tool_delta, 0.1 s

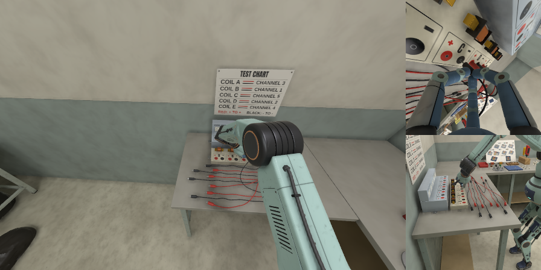R 285 610 522, 72 68 9, 68 -73 9, 4, tips 0 -15 146, 7 2 143, -7 2 143. Base. Camera 691, 0 66 75, 100 0 0

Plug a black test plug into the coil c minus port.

R499495504500500500496t500500500i489498494m510499495 B500500500
